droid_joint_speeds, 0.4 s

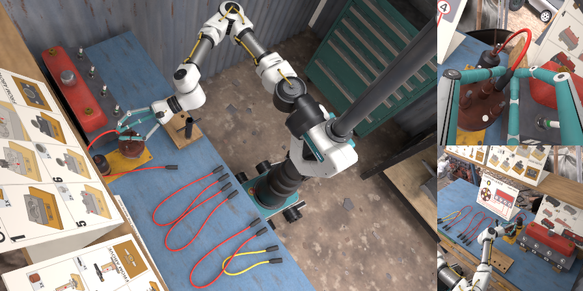R joints 83 90 -73 131 -147 48 -26, 628 -369 175, 94 -4 -34, -3 -100 3, 10, tips 0 -14 198, 7 8 197, -1 10 195. Torso joints 274. Camera 664 140 1218, -29 -28 -91, -87 47 13

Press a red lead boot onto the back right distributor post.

[0.00, 0.00, 0.00, 0.00, 0.00, 0.00, 0.00, 0.96, 0.000, -0.082, 0.035, 0.080, 0.055, 0.049, -0.067, 0.060, 0.046, 0.000]
